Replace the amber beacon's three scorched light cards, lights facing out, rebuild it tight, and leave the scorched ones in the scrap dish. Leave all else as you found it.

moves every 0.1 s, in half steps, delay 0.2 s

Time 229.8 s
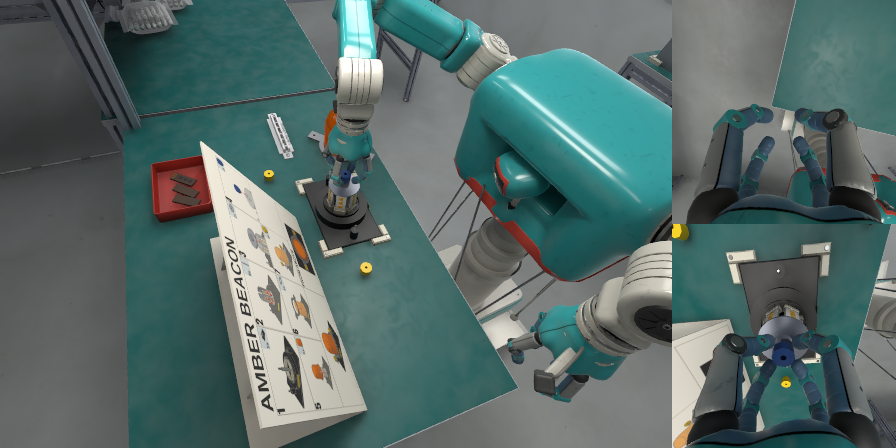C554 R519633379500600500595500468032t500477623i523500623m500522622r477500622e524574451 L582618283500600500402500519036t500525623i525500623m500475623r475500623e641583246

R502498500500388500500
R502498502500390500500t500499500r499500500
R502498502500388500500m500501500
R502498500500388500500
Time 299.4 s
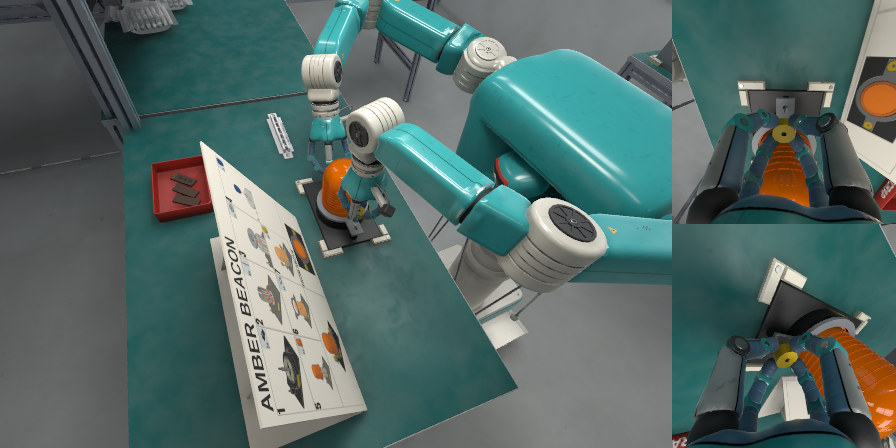C554 R512650399514590460500459409026t500482622i519500622m500521624r482500621e532592487 L526638360501600500459500409019t500516622i517500622m500484623r484500623e578589311

R500498502485440529500m500503500e504502508 Li494502497m502509496r507502497
R500496500485422539500t500498501i502500501r498500501 Li494502497m502509496r507502497
R502496500483410543500t500497501r497500501 Li494502497m502509496r507502497
R502498500484408545500t500497501i502500500 Li494502497m502509496r507502497
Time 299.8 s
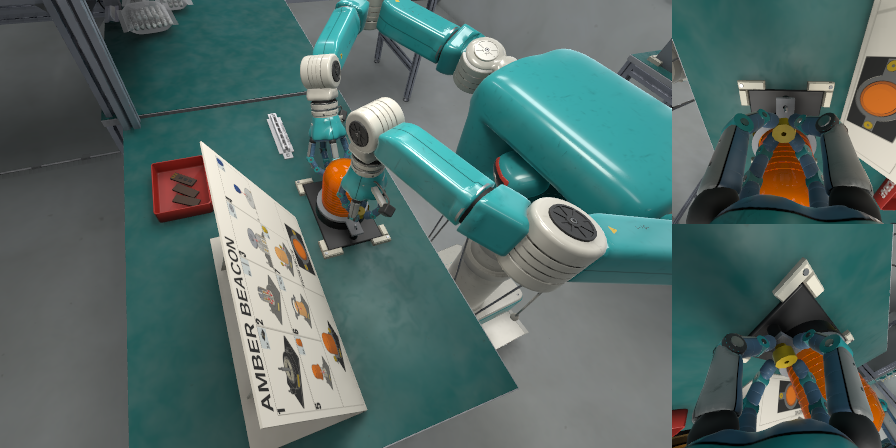C554 R512650399515589456545454423032t500479622i523500623m500524624r479500622e532593489 L527638360500600500459500409019t500516622i517500622m500484623r484500623e578589311

R500498500484408547500i501500500r498500501 Li494502498m502509496r507502497
R502496500484408547500 Li494502498m502509496r507502497
R502496500484408547500 Li494502498m502509496r507502497
R502496500484406547500r499500500 Li494502497m502509496r507502497
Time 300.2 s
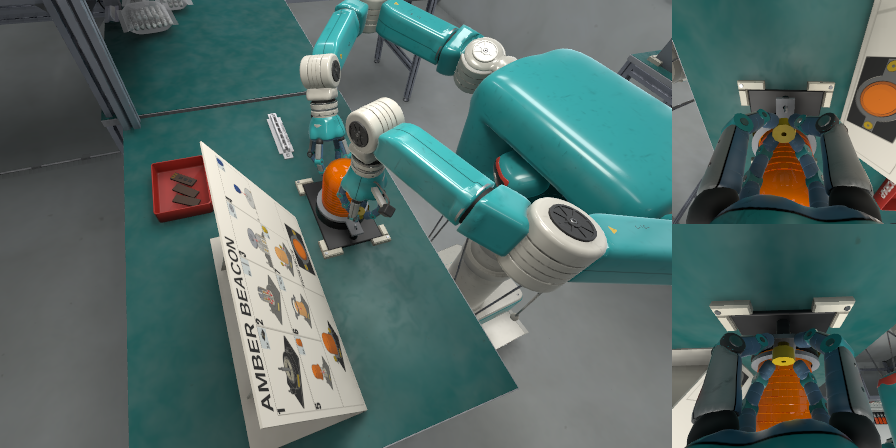C554 R512650399515588456593473477035t500476623i524500623m500525624r476500623e532596489 L527638360501600500459500409019t500516622i517500622m500484623r484500623e578589311

R502498500484406547500e498508502 Li494502497m502509496r507502497
R500498502484408547500 Li494502497m502509496r507502497
R500498502484408547500 Li494502497m502509496r507502497
R502498502484408547500 Li494502498m502509496r507502497
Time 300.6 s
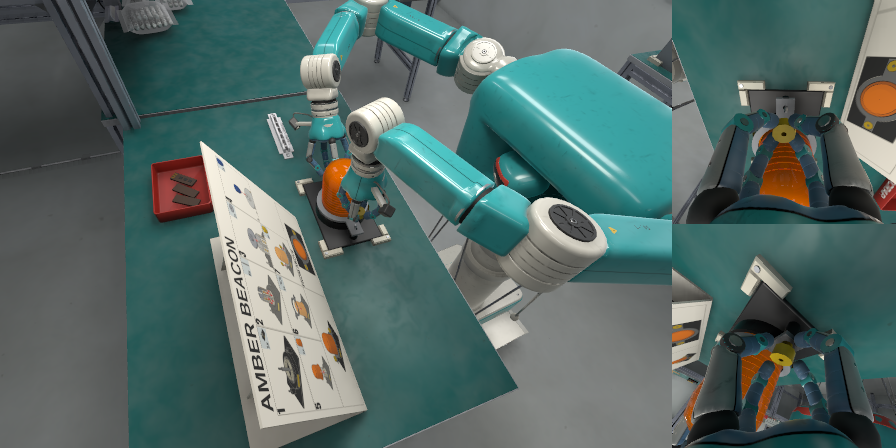C554 R512650399515588456589507545035t500476623i524500623m500525624r475500623e532598489 L527638360501600500459500409019t500516622i517500622m500484623r484500623e578589311

R502496500484408545500 Li494502498m502509496r507502497
R502496500484408545500e500508502 Li494502498m502509496r507502497
R502498500484406547500 Li494502497m502509496r507502497
R502498500484408547500 Li494502497m502509496r507502497
